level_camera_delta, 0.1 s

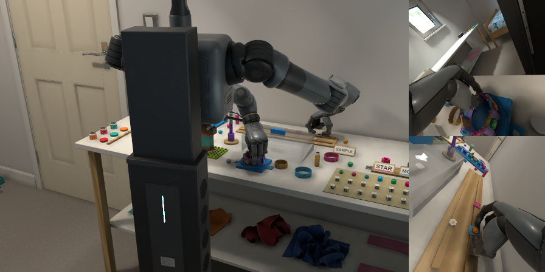R 460 710 1719, -1 100 1, -74 -1 67, 12, tips 17 26 108, 26 66 109, 6 44 74, -13 40 66. L 159 687 1438, 4 99 -13, -28 14 95, 0, tips 17 -37 123, 24 -56 125, 6 -45 63, -14 -43 56. Base. Camera 725, -1 38 93, 100 3 0

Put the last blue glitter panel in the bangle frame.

R500500500500500500501t500499500i500500500m500500500r500500500 L500500500t504490497i499509496m500500500r500500500 B500500500
